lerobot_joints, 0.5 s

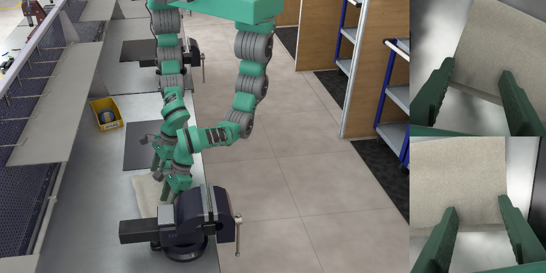R joints -49 24 31 53 115 124 22, 475 173 18, 36 -14 -92, -37 -93 0, 50. L joints 14 2 35 81 151 122 -74, 557 315 18, 36 -14 -92, -38 -93 0, 56. Torso joints 246. Base. Camera 1151 1065 922, -60 -57 -56, -67 74 -4
{"right_j1.pos": -48.7, "right_j2.pos": 24.1, "right_j3.pos": 31.1, "right_j4.pos": 53.1, "right_j5.pos": 115.2, "right_j6.pos": 124.0, "right_j7.pos": 22.0, "right_grip.pos": 48, "left_j1.pos": 13.6, "left_j2.pos": 2.3, "left_j3.pos": 34.6, "left_j4.pos": 80.7, "left_j5.pos": 150.7, "left_j6.pos": 122.5, "left_j7.pos": -74.0, "left_grip.pos": 54, "t1.pos": 245.8, "forward.pos": 0.0, "left.pos": 0.0, "turn_left.pos": 0.0}

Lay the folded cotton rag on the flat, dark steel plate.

{"right_j1.pos": -48.1, "right_j2.pos": 22.8, "right_j3.pos": 36.4, "right_j4.pos": 53.8, "right_j5.pos": 110.2, "right_j6.pos": 131.7, "right_j7.pos": 14.7, "right_grip.pos": 63, "left_j1.pos": 14.5, "left_j2.pos": 5.7, "left_j3.pos": 37.6, "left_j4.pos": 78.2, "left_j5.pos": 147.1, "left_j6.pos": 129.1, "left_j7.pos": -77.7, "left_grip.pos": 64, "t1.pos": 245.7, "forward.pos": -0.1, "left.pos": 0.0, "turn_left.pos": 0.0}
